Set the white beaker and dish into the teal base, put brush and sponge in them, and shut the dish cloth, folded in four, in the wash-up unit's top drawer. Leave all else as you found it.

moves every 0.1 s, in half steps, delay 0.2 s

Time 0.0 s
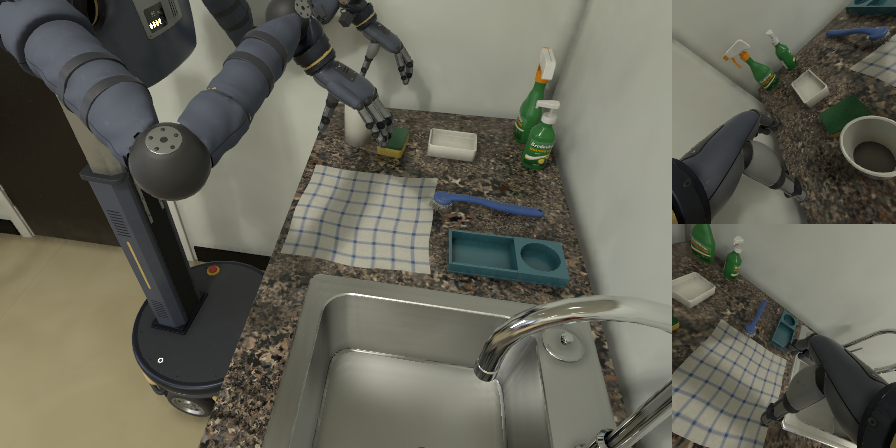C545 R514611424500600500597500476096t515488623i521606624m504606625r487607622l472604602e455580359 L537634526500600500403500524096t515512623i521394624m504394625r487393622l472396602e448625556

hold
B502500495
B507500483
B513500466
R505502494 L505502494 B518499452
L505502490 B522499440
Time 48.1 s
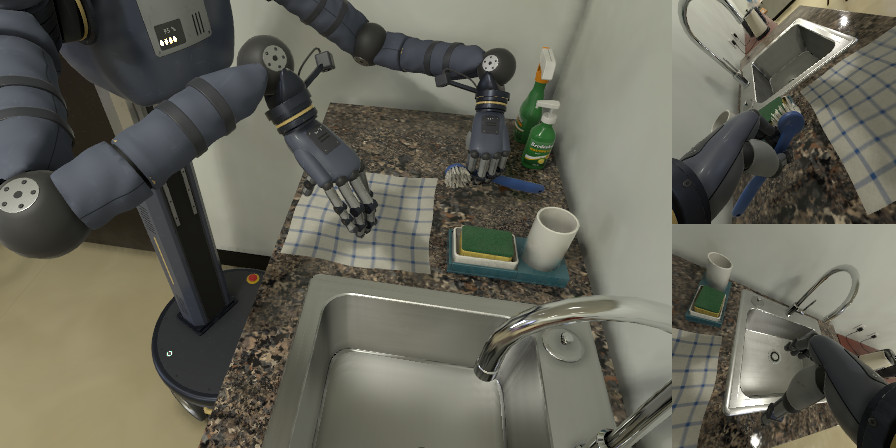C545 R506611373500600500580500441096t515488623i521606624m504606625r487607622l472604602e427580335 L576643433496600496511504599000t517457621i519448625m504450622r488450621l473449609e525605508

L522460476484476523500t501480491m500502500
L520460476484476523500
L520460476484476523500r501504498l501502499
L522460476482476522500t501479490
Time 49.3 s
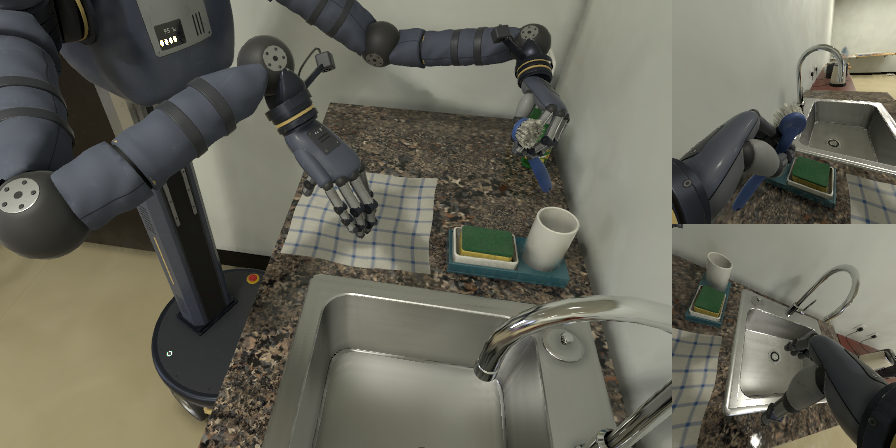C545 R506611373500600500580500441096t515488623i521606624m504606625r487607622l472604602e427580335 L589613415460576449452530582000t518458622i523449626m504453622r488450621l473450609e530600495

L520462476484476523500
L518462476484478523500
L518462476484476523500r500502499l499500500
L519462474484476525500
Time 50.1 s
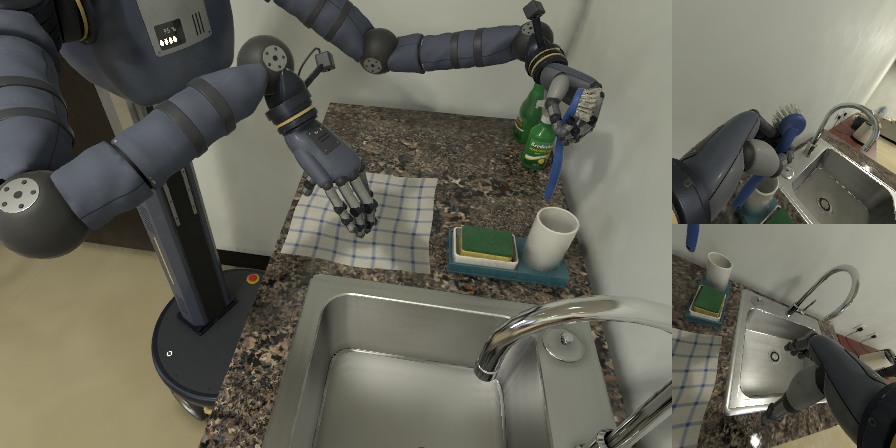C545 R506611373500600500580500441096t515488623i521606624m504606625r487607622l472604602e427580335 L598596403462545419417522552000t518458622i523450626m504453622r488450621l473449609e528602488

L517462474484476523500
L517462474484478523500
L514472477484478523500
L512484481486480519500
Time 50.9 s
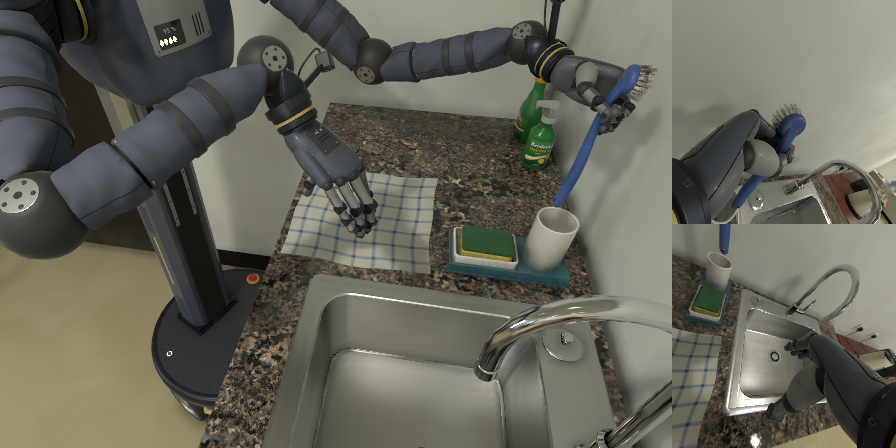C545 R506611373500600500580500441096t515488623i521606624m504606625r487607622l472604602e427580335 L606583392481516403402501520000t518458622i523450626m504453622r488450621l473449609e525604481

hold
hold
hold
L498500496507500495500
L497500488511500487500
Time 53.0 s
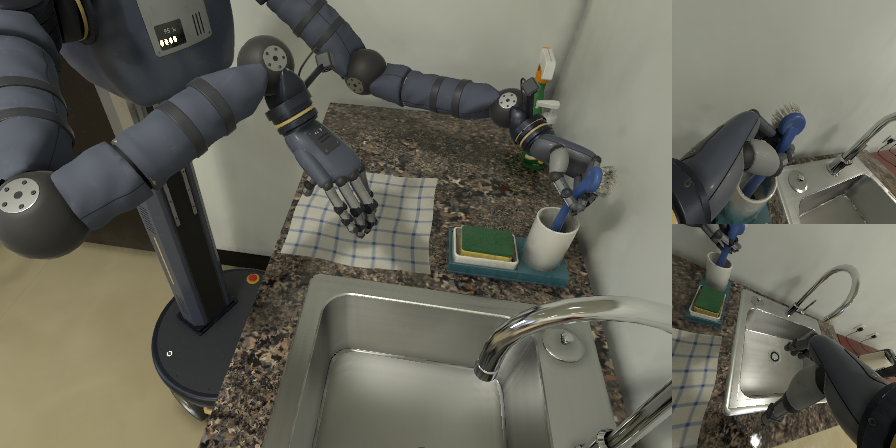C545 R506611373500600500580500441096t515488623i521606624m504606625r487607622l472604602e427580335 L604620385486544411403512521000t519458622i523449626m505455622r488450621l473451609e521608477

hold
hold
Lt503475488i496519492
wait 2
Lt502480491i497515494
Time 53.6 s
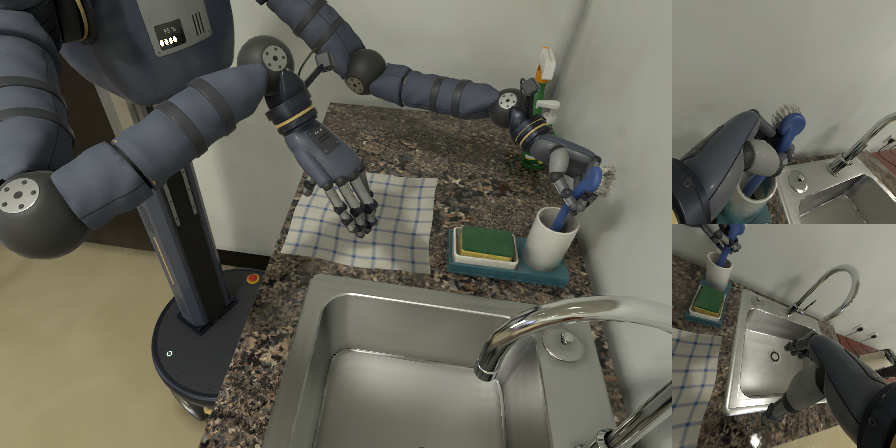C545 R506611373500600500580500441096t515488623i521606624m504606625r487607622l472604602e427580335 L604620385486544411403512521000t519458623i523449626m505455622r488451621l473451609e521608477

Lt501493498i499505499r500501500l501500500
Lt500501500i501499500m500499500r500499500l500499500
Lt500502500i501498501m500497500r500497500l500498500
Lt500502500i500497501m500496501r500496500l500498500
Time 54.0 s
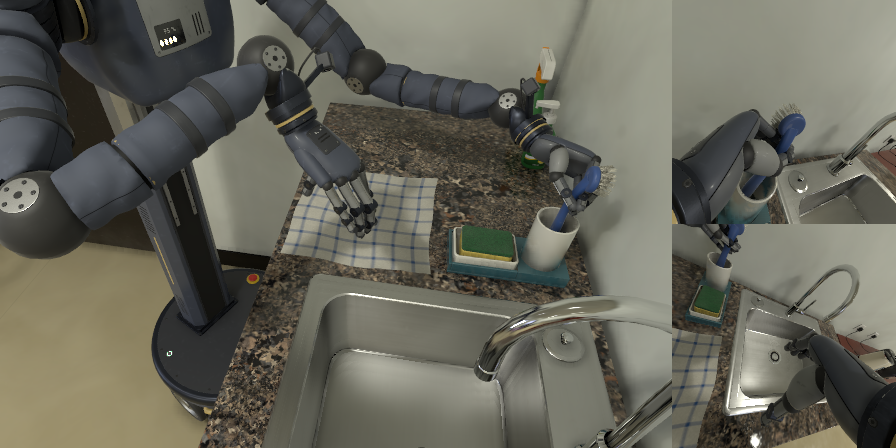C545 R506611373500600500580500441096t515488623i521606624m504606625r487607622l472604602e427580335 L604620385486544411403512521000t518459623i522449626m505455622r488450621l473451609e521608477

Lt500502499i500494501m500495500r500495500l500495500
Lt499513500i500482499m500486501r500489500l499485501
Lt498522501i501472496m500481502r500479501l499478501
Lt498528501i499467495m500472503r500475501l499474501
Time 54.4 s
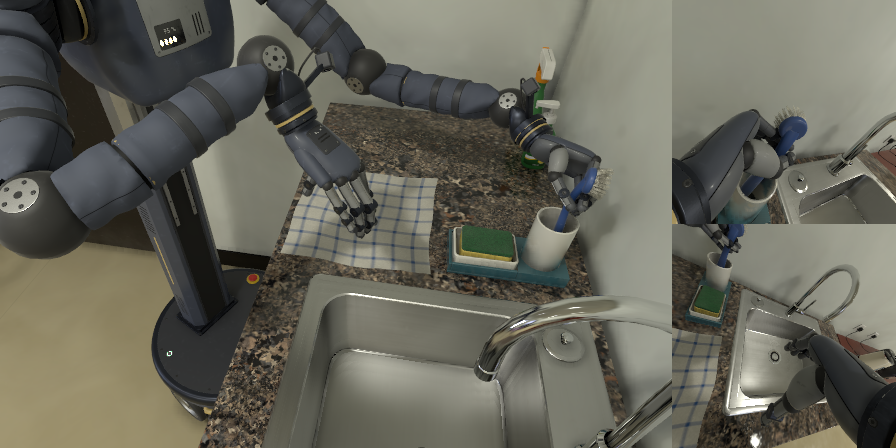C545 R506611373500600500580500441096t515488623i521606624m504606625r487607622l472604602e427580335 L604620385486544411403512521000t518463623i522446627m505450622r488446621l473447609e521608477

Lt498521501i499479499l500479500
Lt499510500i498492501m499483501r500487500l501486499
Li499501502r500493500l501493499
hold
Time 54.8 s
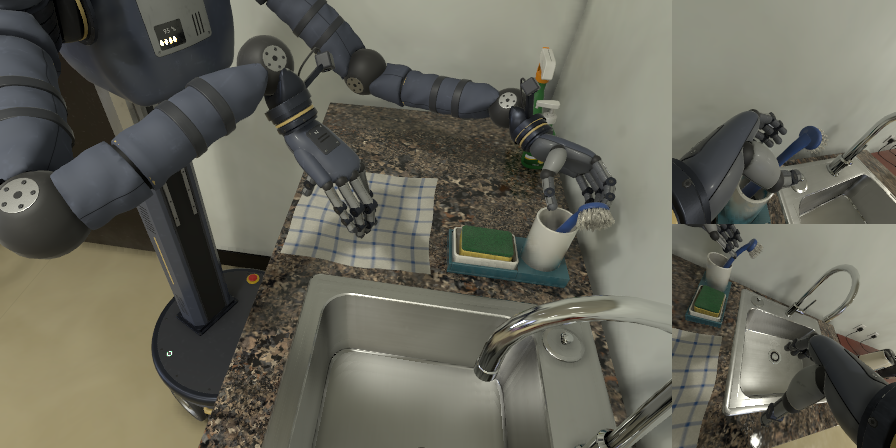C545 R506611373500600500580500441096t515488623i521606624m504606625r487607622l472604602e427580335 L604620385486544411403512521059t516491624i522412624m505422625r488420622l472417610e521608477

Lm500498500
hold
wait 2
Rt500504501i500496501m500496500r500496500l500497502 L502486520t500504500i500496500m500496500r500496500l500499500
Rt500512501i500488501m500488500r500488500l500491505 L504472541502500498500r500495500
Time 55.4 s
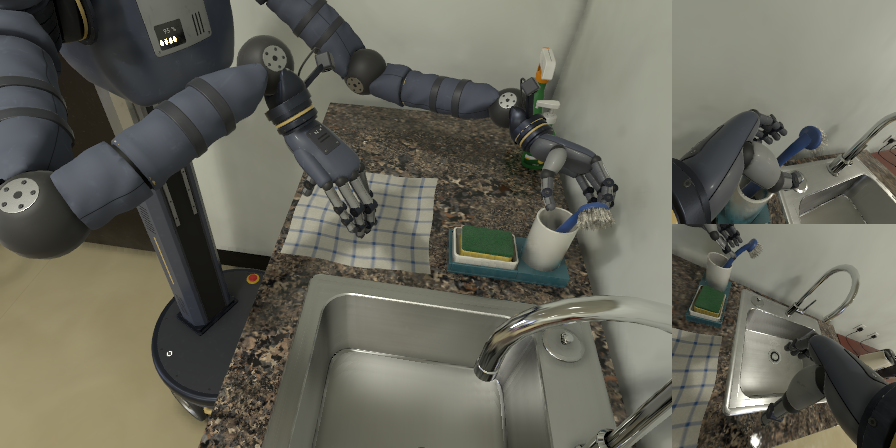C545 R506611373500600500580500441096t515488623i521606624m504606625r487607622l472604602e427580335 L604620385486544411403512521062t515492624i521415625m504415625r488415622l473412609e521608477

Rt500511501i500487501m500488500r500488500 L502460559504502496500l500498500
Rt500512500i500489500m500488500r500488500l501491504 L490456565506506497500l500497499e506506565
Rt500506501i500499500m500499500r500494500 L453460546511510493500
Rt501520500i500491500m500495500r500496500 L418474516515514489500
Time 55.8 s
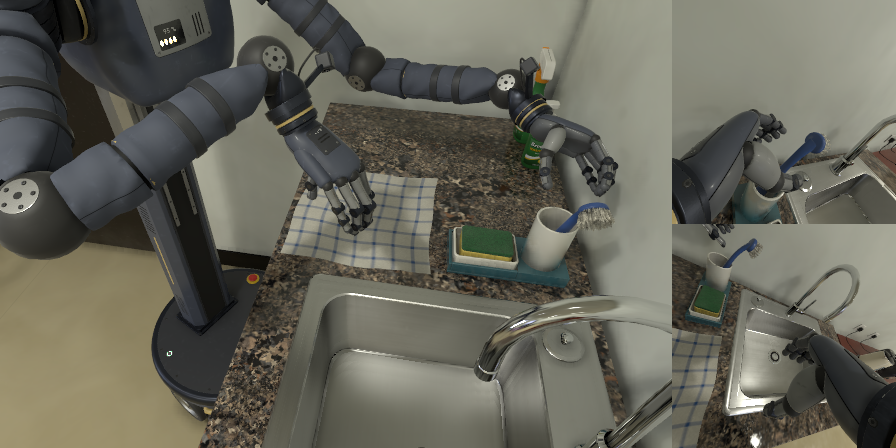C545 R506611373500600500580500441080t515499624i521593626m504595625r488595622l472596607e427580335 L605614394487546412403513522069t515495624i521411626m504411625r488410622l473410609e521609483

Rt500505500i500498500m500498500r500499500 L398486494519516488500
Rt500515499i500491500m500494500 L393492480521518486500
Rt499491500i500503500m500499500 L394496470521518486500
Rt500491500 L399500464523520486500
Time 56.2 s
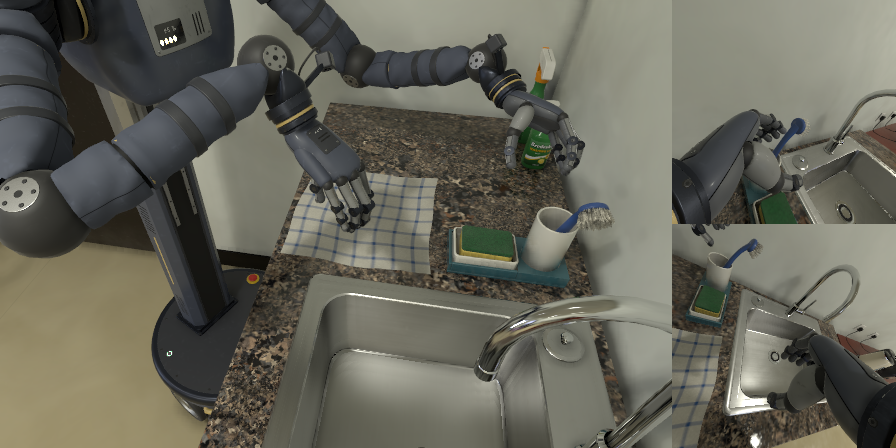C545 R506611373500600500580500441060t515513625i521586626m504589625r488590622l473592608e427580335 L584609397482560422408518535070t515495624i521411626m504411625r488410622l473410609e518614497

L404504458524522484500
Rt500496499 L410504455524522482500
L414506451526520482500
L419508448526520484500
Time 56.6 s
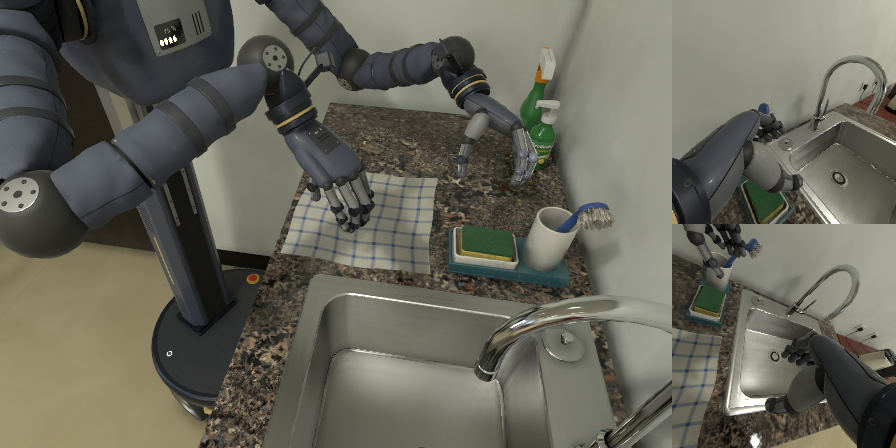C545 R506611373500600500580500441069t515505625i521589626m504589625r488590622l473592608e427580335 L565610390480573435415521549070t515495624i521411626m504411625r488410622l473410609e516616496

L423510446526520484500
L427514445526522484500
L431518443526522482500
L433522441526520482500
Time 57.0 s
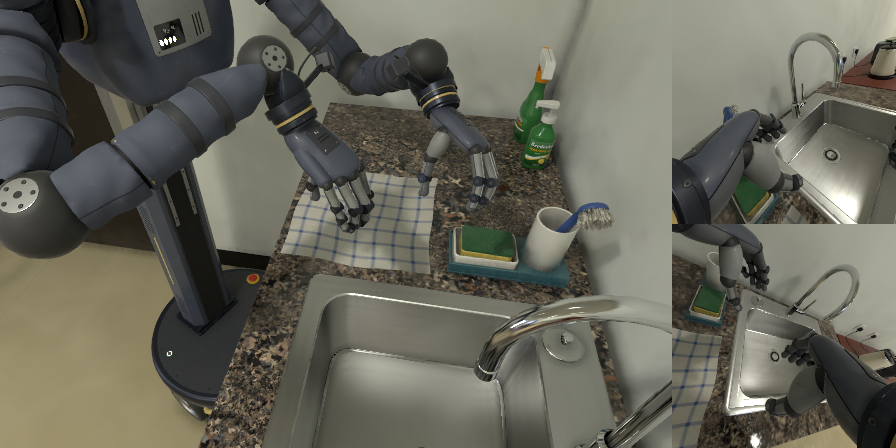C545 R506611373500600500580500441070t515505624i521589626m504589625r488590622l473592608e427580335 L548613379482587454427519565070t515495624i521411626m504411625r488410622l473410609e517614488

L438530438526520484500
L444538432524520484500e510464437
L457550427524520482500e506460434
L471560429524518482500e489468427
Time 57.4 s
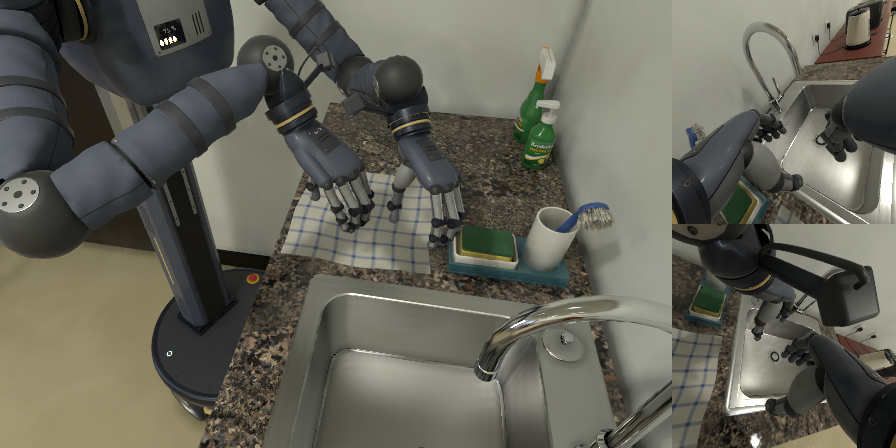C545 R506611373500600500580500441070t515504624i521589626m504589625r488590622l473592608e427580335 L533620365489597477442513580070t515495624i521411626m504411625r488410622l473410609e518608470

L481548448517512490500e483480444
L492520477
hold
L502498504498500500500
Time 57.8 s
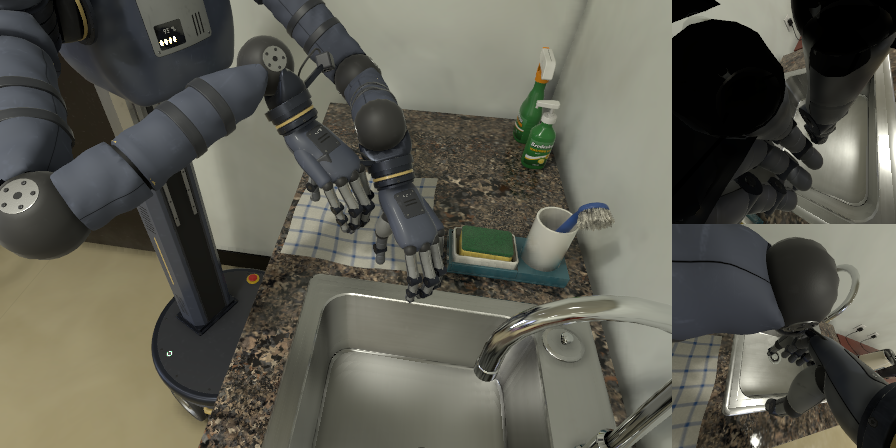C545 R506611373500600500580500441070t515504624i521589626m504589625r488590622l473592608e427580335 L529630354495599490450506587070t515495624i521411626m504411625r488410622l473410609e516603459

hold
hold
hold
hold
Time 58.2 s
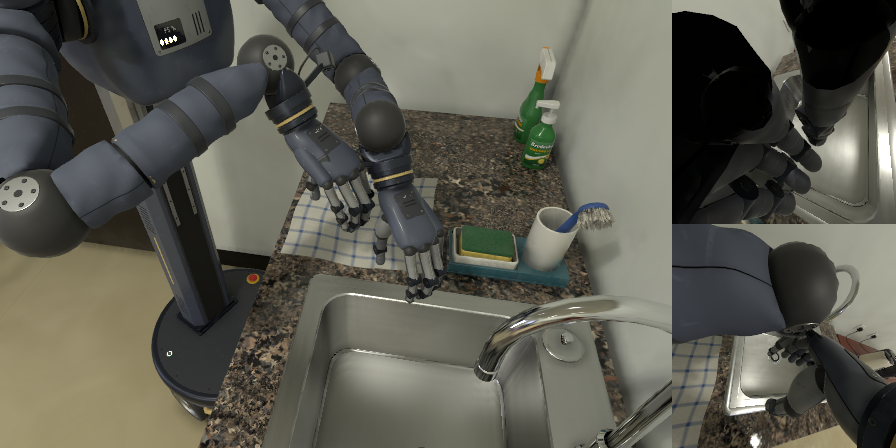C545 R506611373500600500580500441070t515504624i521589626m504589625r488590622l473592608e427580335 L529630355495599490450507587070t515495624i521411626m504411625r488410622l473410609e516603459

L498500500
hold
hold
hold
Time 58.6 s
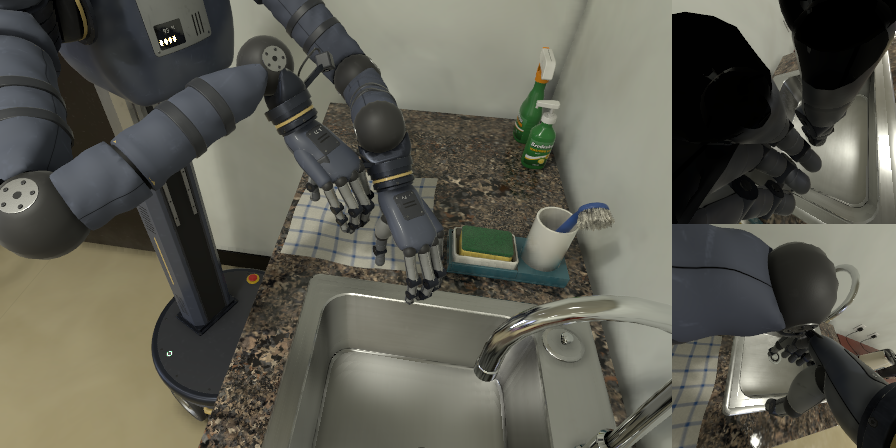C545 R506611373500600500580500441070t515504624i521589626m504589625r488590622l473592608e427580335 L529630354495599489450507587070t515495624i521411626m504411625r488410622l473410609e516603459

hold
hold
R500502504502500500500 L500500500
R499506510508500499500
R500512516514502499500e492500495
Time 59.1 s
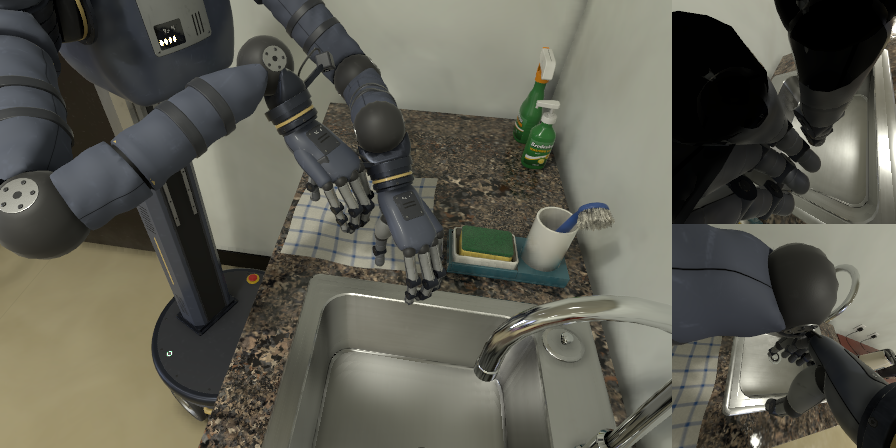C545 R506611373500600500580500441070t515504624i521589626m504589625r488590622l473592608e427580335 L529630354495599490450507587070t515495624i521411626m504411625r488410622l473410609e516603459

R498516522518502498500e491494493
R497520528524502498500e487496493
R497522534532504499500e484502494
R494522540538508500500e483500492
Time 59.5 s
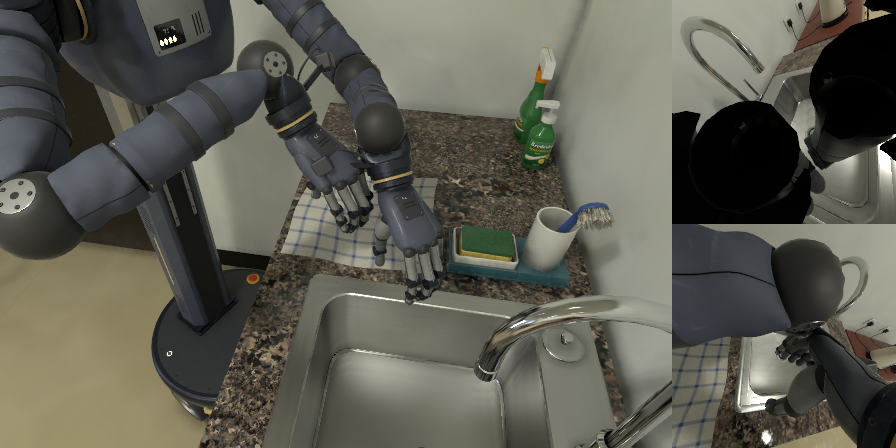C545 R506613377501600509580505440070t515504624i521589626m504589625r488590622l473592608e426580334 L529630354495599489450507587070t515495624i521411626m504411625r488410622l473410609e516603459

R491522547544510500500e479498490
R489520551550514501500e475498489
R489516553556518503500e475500491
R487510555562524506500e473500491
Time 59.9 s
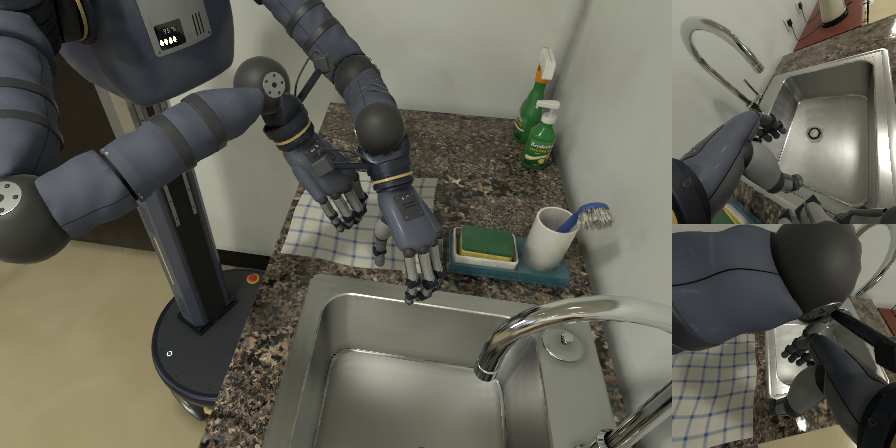C545 R505618387502593536577522440070t515504624i521589626m504589625r488590622l473592608e423580333 L529630354495599490450507587070t515495624i521411626m504411625r488410622l473410609e516603459

R487502555569530509500e469498489
R487494553575534513500e467496489
R492484543579540516500e465496491
R497476532582546520500e463496490
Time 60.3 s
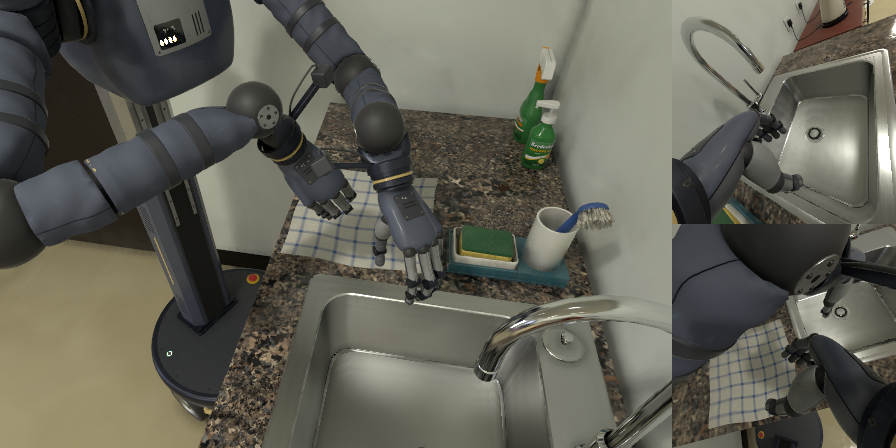C545 R502619402511562578562557446070t515504624i521589626m504589625r488590622l473592608e415579330 L529630354495599490450507587070t515495624i521411626m504411625r488410622l473410609e516603459

R502470518586552525500e463496490
R510466499590558527500e461496492
R518466478592562529500e459496492
R523470454593566533500e459492492
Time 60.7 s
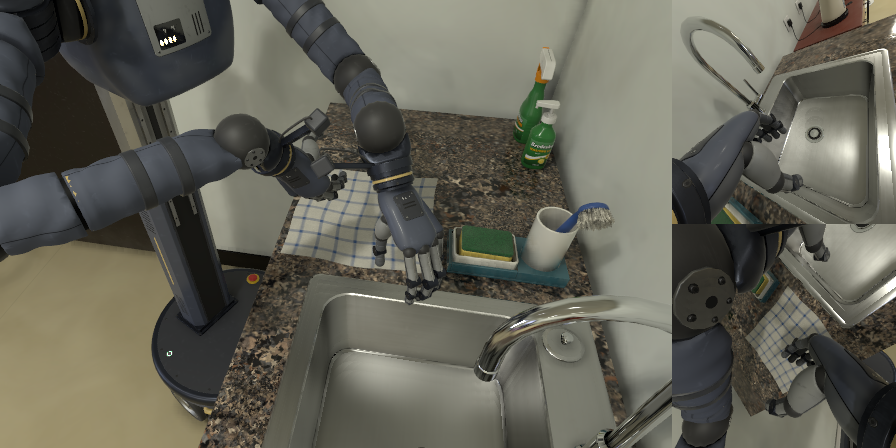C545 R503612408533517593538588471070t515504624i521589626m504589625r488590622l473592608e409579328 L529630354495599490450507587070t515495624i521411626m504411625r488410622l473410609e516603459

R525478430595570533500e458494494
R523490408595576533500e456494496
R517506387599580534500
R507518370603584534500
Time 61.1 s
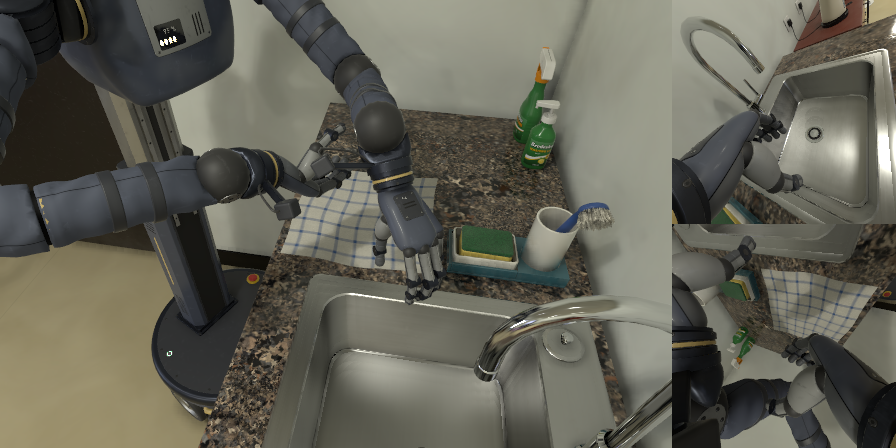C545 R509604398575473560514596526070t515504624i521589626m504589625r488590622l473592608e401577327 L529630354495599489450507587070t515495624i521411626m504411625r488410622l473410609e516603459

R494534355605588532500
R486540352604588528500e466494499
R483538364602582522500e480490498
R483530382599578514500e490488497
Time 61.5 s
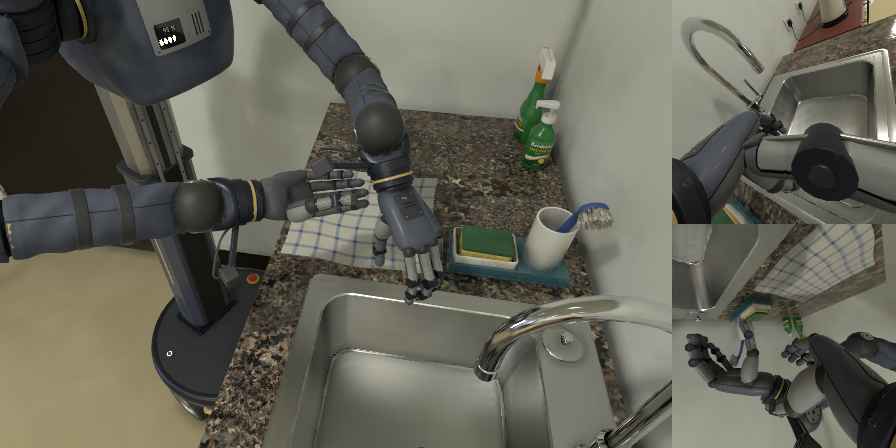C545 R512608366596480480528558577070t515504624i521589626m504589625r488590622l473592608e392576326 L529630354495599489450507587070t515495624i521411626m504411625r488410622l473410609e516603459

R480530398596574509500e494488497
R473530409592572505500e494492499
R468530420586572502500e494494499
R462534434580572500500e496492498
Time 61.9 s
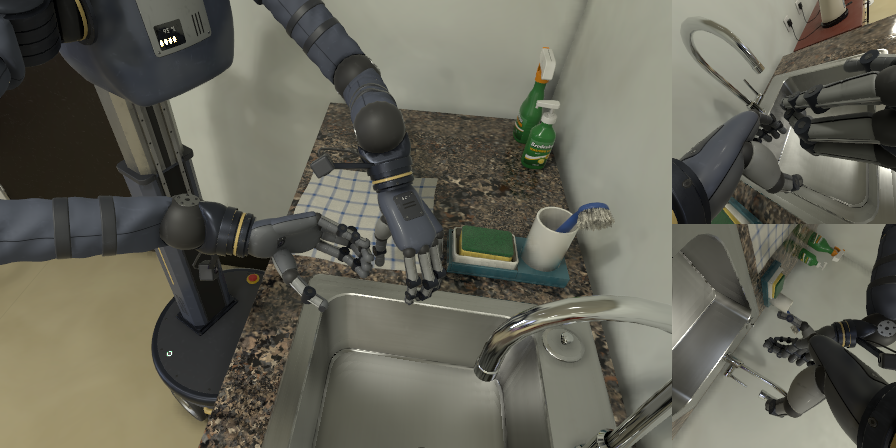C545 R506619335562535430575498566070t515504624i521589626m504589625r488590622l473592608e388573326 L529630354495599489450507587070t515495624i521411626m504411625r488410622l473410609e516603459

R459532446575570497500e496490498
R456532456569566497500e494492499
R457528464563564496500e494494499
R458526474557562496500e496494500
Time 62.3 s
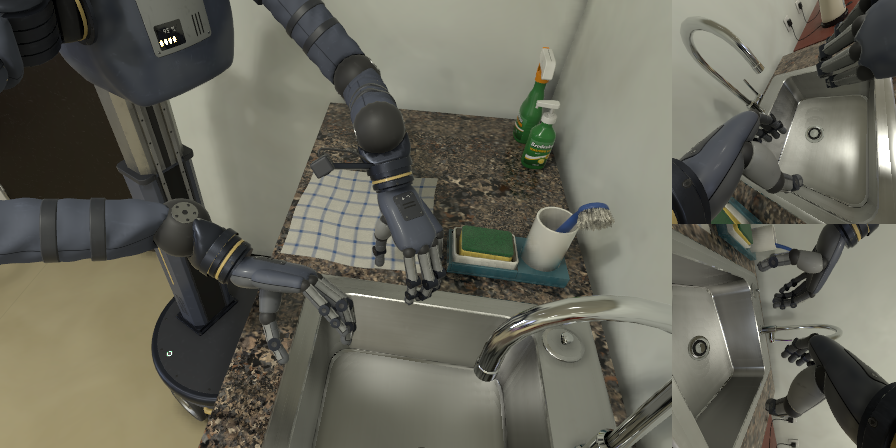C545 R497627322530572437595475516070t515504624i521589626m504589625r488590622l473592608e387572326 L529630354495599490450507587070t515495624i521411626m504411625r488410622l473410609e516603459

R462522482549558497500e496496500
R463518486542554498500e498496500
R467516491538548500500e498492498
R470512495532542499500e498496500
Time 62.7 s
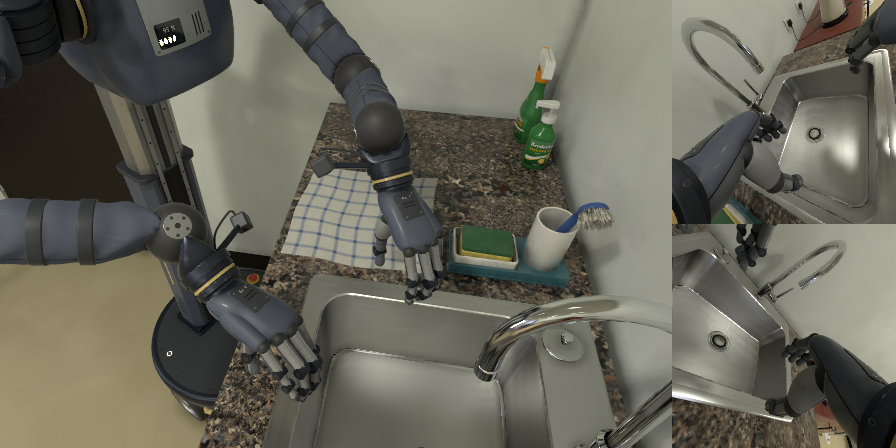C545 R487634317509593465589477460070t515504624i521589626m504589625r488590622l473592608e385570325 L529630354495599489450507587070t515495624i521411626m504411625r488410622l473410609e516603459

R474512497526538501500e498498500
R478510500522532500500e498498500
R484506500516524500500e496498500
R488504501512518501500e498494498
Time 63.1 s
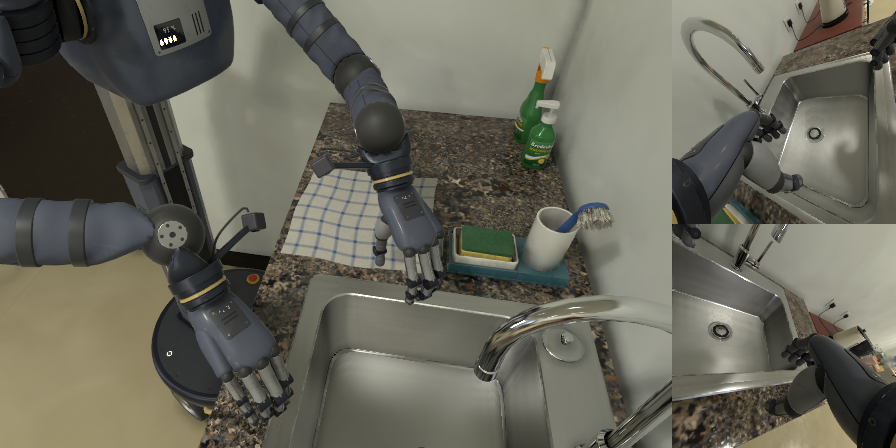C545 R480638316502600491567492427070t515504624i521589626m504589625r488590622l473592608e385569325 L529630354495599489450507587070t515495624i521411626m504411625r488410622l473410609e516603459

R492502501508512501500e502494498
R496500500
hold
hold
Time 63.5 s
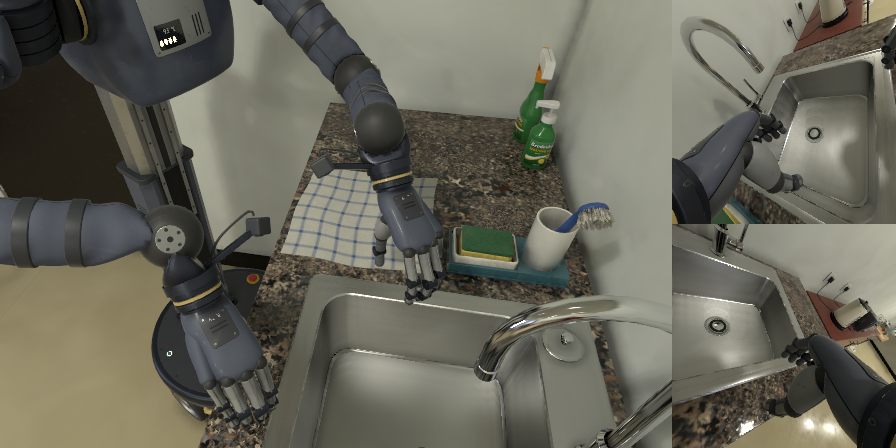C545 R477638317501600499558498419070t515504624i521589626m504589625r488590622l473592608e385569325 L529630354495599490450507587070t515495624i521411626m504411625r488410622l473410609e516603459

hold
B500500503
B500500510
B500500521
R504500502 L502500502 B500500532
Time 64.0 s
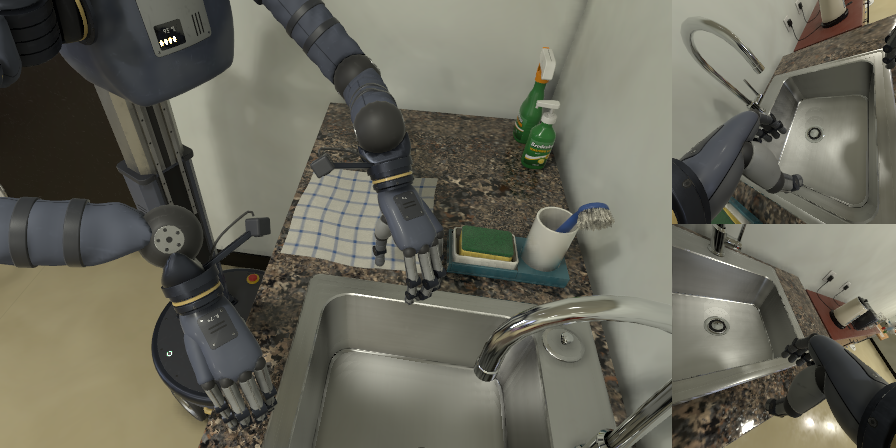C545 R478638317501600499559498419070t515504624i521589626m504589625r488590622l473592608e386569325 L529630355496599489450507586070t515495624i521411626m504411625r488410622l473410609e516603460

L504500504 B500500543
B500500552
R502498502 B500500560
R502498502 B500500566
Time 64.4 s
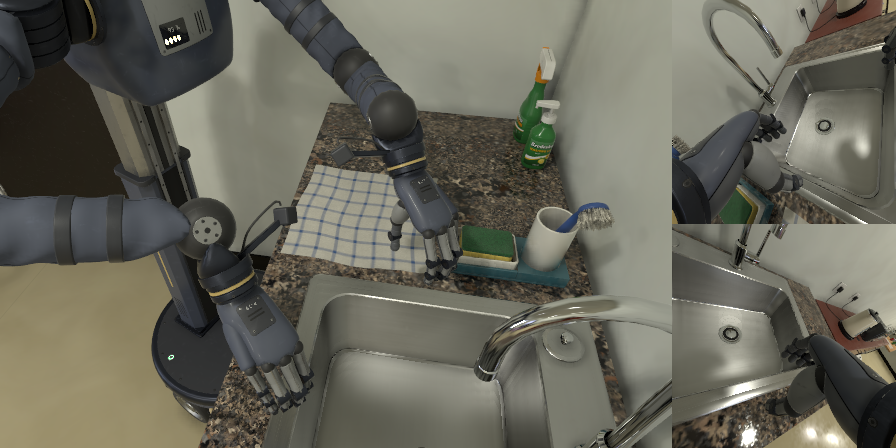C545 R490639323501600499566498425070t515504624i521589626m504589625r488590622l473592608e398569323 L538630365497599489443507582070t515495624i521411626m504411625r488410622l473410609e516603469

L500500502 B500500571
B500500575
B500500578
B499500579
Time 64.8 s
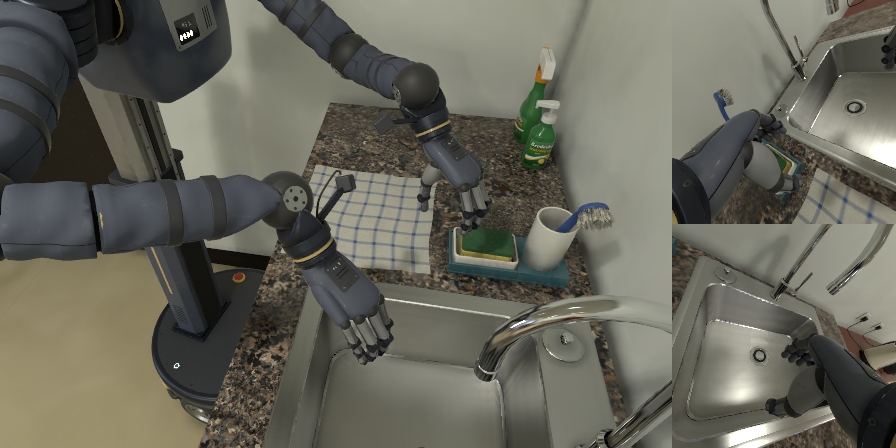C545 R516638341501600499579498439070t515504624i521589626m504589625r488590622l473592608e425569323 L555630392499599489428507569070t515495624i521411626m504411625r488410622l473410609e513603489

L500498502 B499500578
R498498502 L498498502 B500500576
B500500572
B500500566
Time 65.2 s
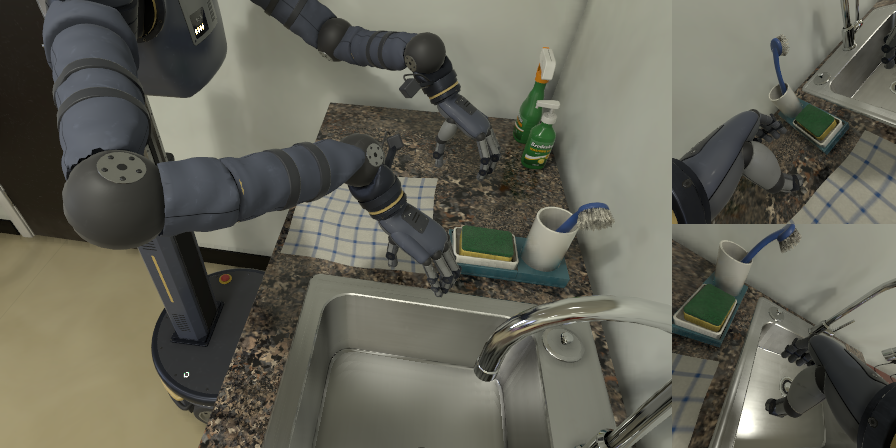C545 R542638369501600499591498459070t515504624i521589626m504589625r488590622l473592608e458569329 L567630427501599489413507550070t515495624i521411626m504411625r488410622l473410609e503603511

B500500559
R498500498 B500500551
B500500542
L498500496 B500500532
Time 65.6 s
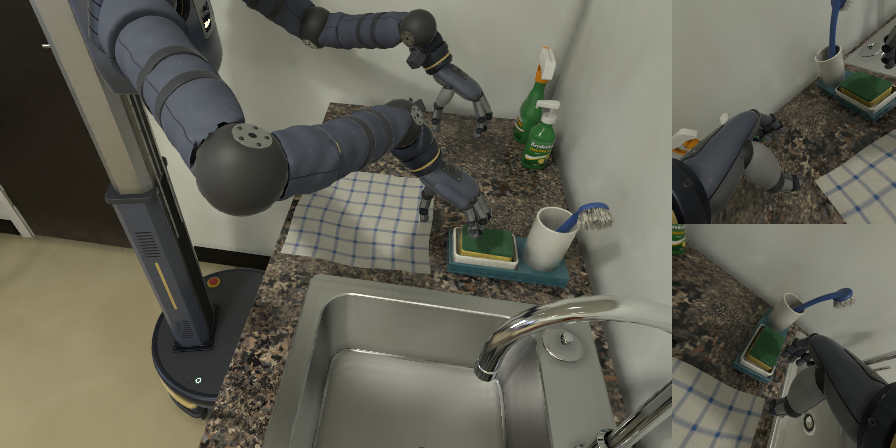C545 R558638397502600499598498479070t515504624i521589626m504589625r488590622l473592608e484569341 L571630459504599489405507531070t515495624i521411626m504411625r488410622l473410609e492603529

R498500496 B500500521
B499500510
R498500496 L500498496 B494500502
B483500499
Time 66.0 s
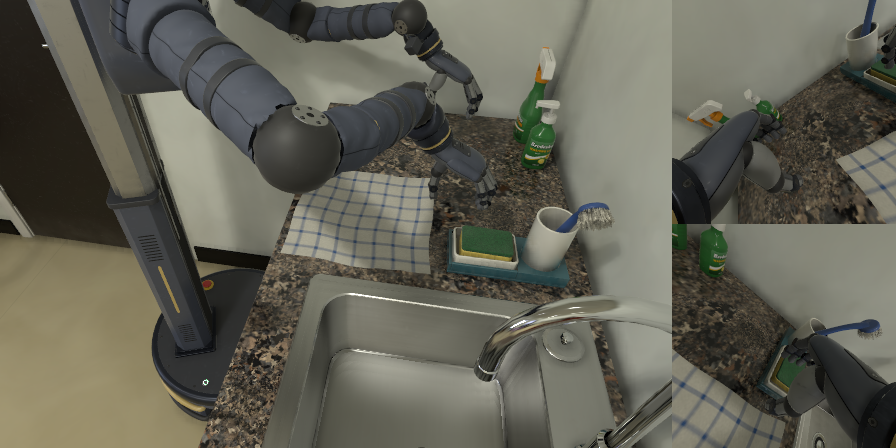C545 R564638412502600500599498489070t515504624i521589626m504589625r488590622l473592608e496569349 L570630475505599489403507521070t515495624i521411626m504411625r488410622l473410609e484603536

B469500500
B457500501
B448500502
B442500502
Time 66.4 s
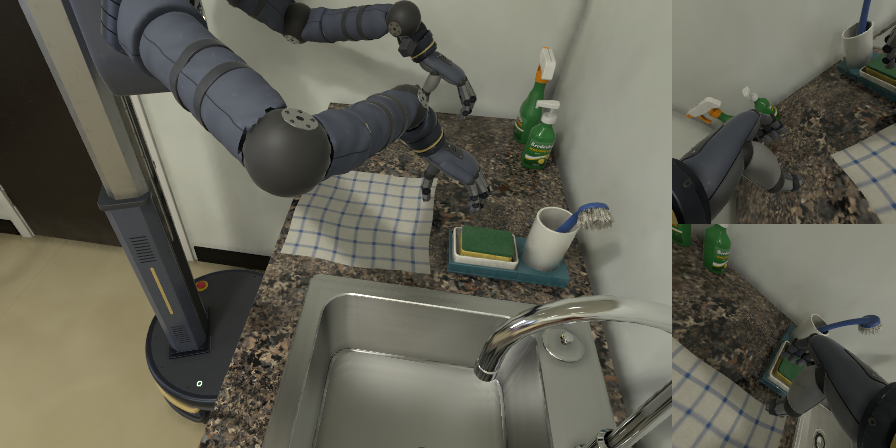C545 R558639410501600500599499489070t515504624i521589626m504589625r488590622l473592608e489569347 L565631474504599489402506521070t515495624i521411626m504411625r488410622l473410609e477603534

B441500501
B444500501
B452500501
B463500500
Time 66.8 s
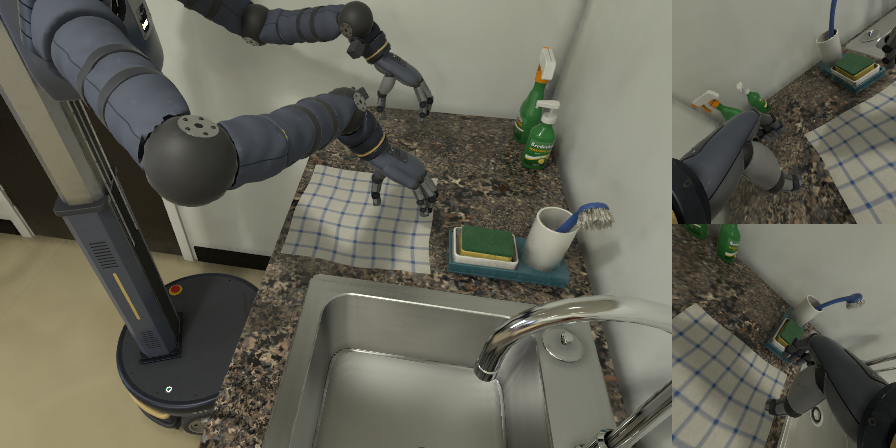C545 R533638406502600500599498489070t515504624i521589626m504589625r488590622l473592608e465569342 L539629469505599490402507521070t515495624i521411626m504411625r488410622l473410609e453603530

B477500500
B491500500
hold
hold
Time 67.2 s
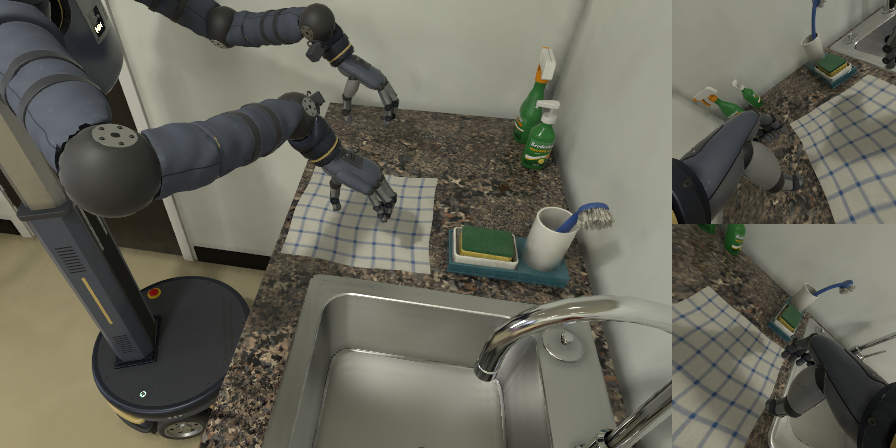C545 R516638402502600500599498489070t515504624i521589626m504589625r488590622l473592608e449569339 L522629466505599490402507521070t515495624i521411626m504411625r488410622l473410609e437603526

hold
hold
hold
hold
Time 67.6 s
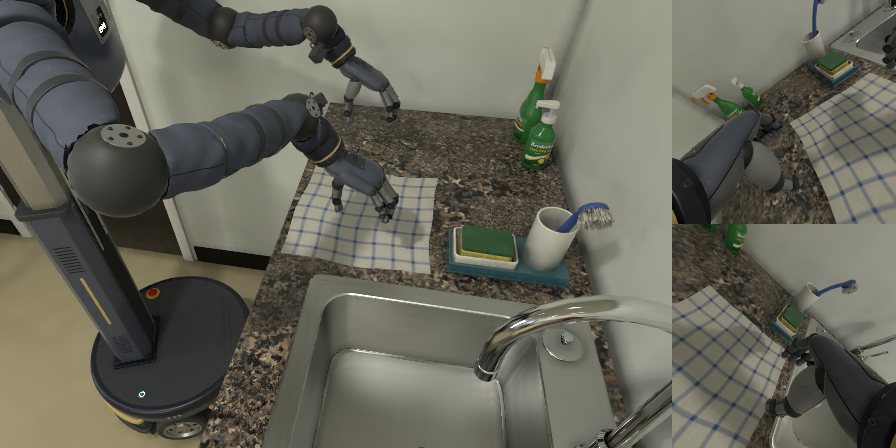C545 R518639403501600500599499490070t515504624i521589626m504589625r488590622l473592608e449569339 L524630466504599490402507520070t515495624i521411626m504411625r488410622l473410609e437603526

hold
L504504500
R500510498 L505516492502502500500
R496520498 L504534484504504500500
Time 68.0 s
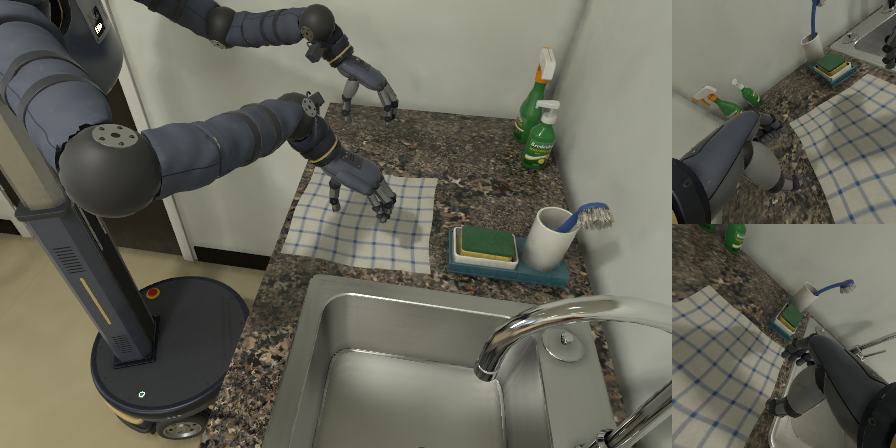C545 R517638402502600500599498489070t515504624i521589626m504589625r488590622l473592608e449569339 L523630466505599490402507521070t515495624i521411626m504411625r488410622l473410609e437603526

R494534495 L508554477508506503500
R495544493500502500500 L513570471510508503500
R497544494 L515570469510508503500e510494463
R499538494 L513562473508506501500e515484473
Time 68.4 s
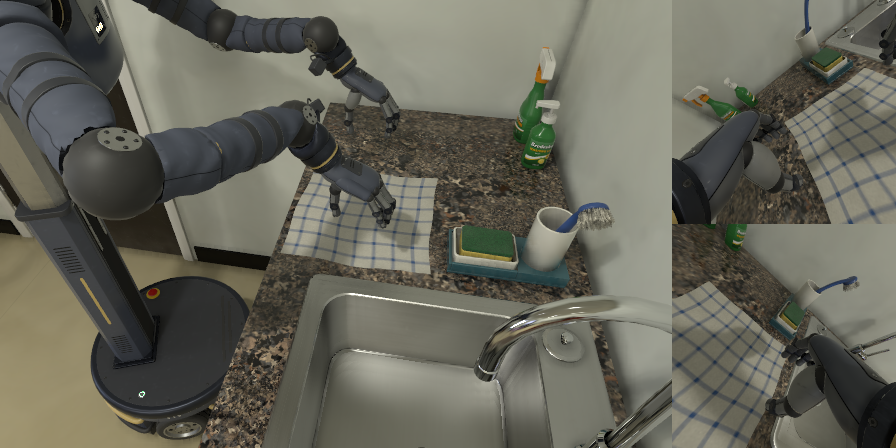C545 R516644402502600500599498489070t515504624i521589626m504589625r488590622l473592608e449571340 L525639462503600494403504525070t515495624i521411626m504411625r488410622l473410609e438604520

R498526498 L510542483506504501500e514482481
R496516500 L503526490e509488487
R498506500 L500512496
L500504498
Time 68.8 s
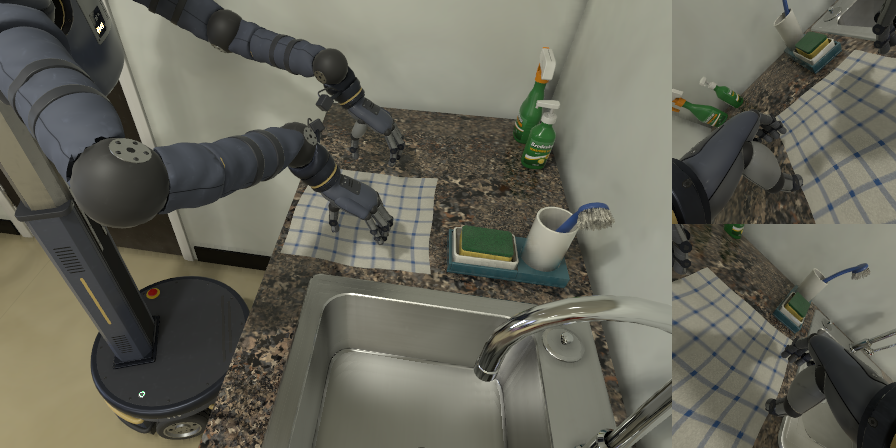C545 R516651401502600500599498488070t515504624i521589626m504589625r488590622l473592608e449574340 L527651457501600499404501529070t515495624i521411626m504411625r488410622l473410609e441600515

hold
R500500500
R500504500t500505500i500497500m500496500r500496500l500494501 L500502500t500495500i500504500m500504500r500503500l499503500
R498520500t500506500m500495500r500495500l500493501 L500520500t500494500m500505500r500504500l499504500e502498500
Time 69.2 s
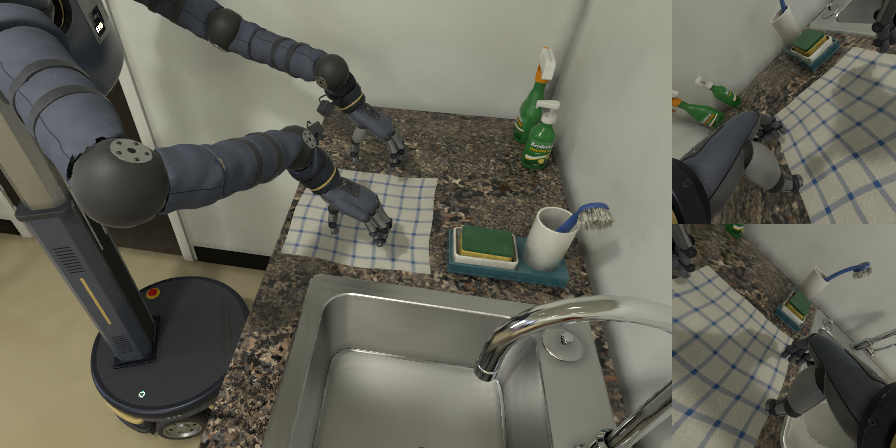C545 R516652400502600500599498488070t515504624i521589626m504589625r488590622l473592608e449574340 L528652457501600499404502529070t515495624i521411626m504411625r488410622l473410609e441600515

R498540500t500506500i500496500m500495500r500495500l500494501 L498540500t500494500i500504500m500505500r500504500l499502500e504496498
R500550500t500505500i500496500m500495500r500495500l500495500 L500550500t499495500i500505500m500505500r500504500l499499499e505496494
R500550500t500505500i500496500m500495500r500495500l500495500 L500550498t499495500m500505500r500504500l499497498e503496490
R500540500t500504500i500496500m500495500r500495500 L500540500i500505500m500505500r500505500l499497498e503496490
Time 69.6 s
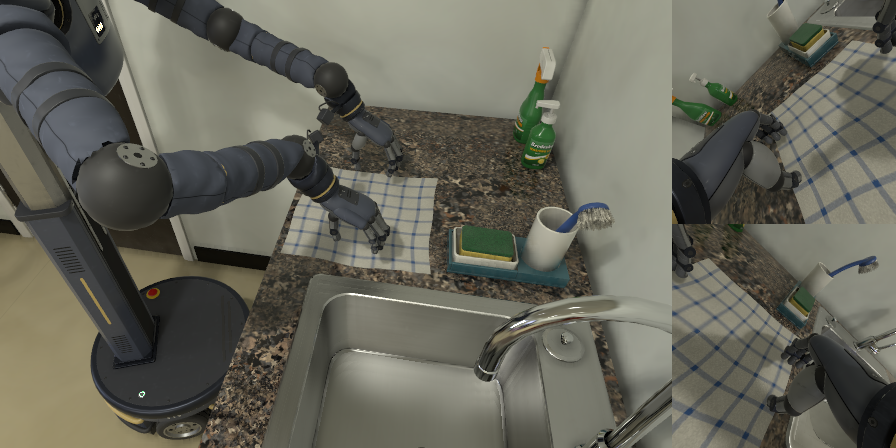C545 R516658400502600500599498488060t515510624i521586626m504584625r488585622l473585609e449576341 L527658457501600499404501529060t516490624i521415625m504416625r488414622l473417611e441600515

R500526500t500504500i500496500m500495500r500495500l500496500 L500526502t500496500i500505500m500505500r500505500l499492498e503496492
R498514500t500504500i500495500m500495500r500495500l500496500 L498514502t501496500i500505500m500505500r500505500
Ri500495500m500495500r500495500l500496500 Li500505500m500505500r500505500
R502512498t501504501i500495500m500495500r500495500l500496500 Lt501496500i500505500m500505500r500505500
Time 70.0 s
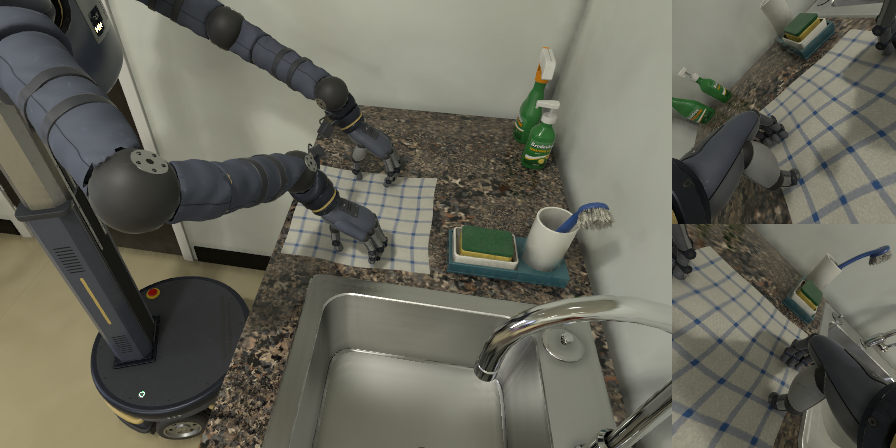C545 R516664401502600500599498488050t514515624i521581626m504578625r488579622l473579609e450579344 L527664456501600499404502529050t514486624i521421626m504422625r488420622l473414610e442598513

Ri500494500m500495500r500495500l500496500 Lt501496500i500505500m500505500r500506500
Rt501504500i500494500m500495500r500495500l500496500 Li500505500m500505500r500506500
Rt501505500i500494500m500495500r500495500l500496500 Li500506500m500505500r500506500
Rt501506500i500494500m500495500r500495500l500495500 Lt501496500i500506500m500505500r500506500
